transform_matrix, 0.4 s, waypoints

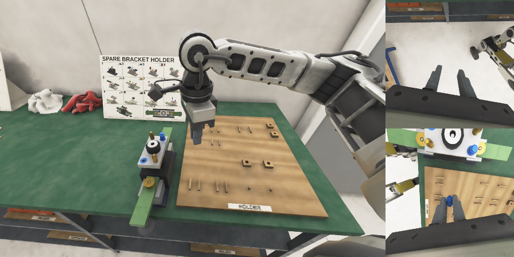R 387 -135 982, 0 -1 -100, 100 -6 0, 14. L 290 435 978, -1 0 -100, -62 -79 0, 36. Base. Head -20 40. Camera 120 -29 1255, 72 -26 -65, -34 -94 0
right matrix: 0.063 0.998 0.000 0.387 0.998 -0.063 -0.009 -0.135 -0.009 0.000 -1.000 0.982; gripper: 0.014
left matrix: 0.787 -0.617 -0.008 0.290 -0.617 -0.787 0.001 0.435 -0.007 0.004 -1.000 0.978; gripper: 0.036
base: 0.000 0.000 0.000
head: -0.350 0.701

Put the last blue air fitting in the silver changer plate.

right matrix: -0.305 0.952 -0.002 0.397 0.952 0.305 -0.003 -0.012 -0.002 -0.003 -1.000 1.001; gripper: 0.000
left matrix: 0.787 -0.617 -0.008 0.290 -0.617 -0.787 0.000 0.435 -0.006 0.005 -1.000 0.979
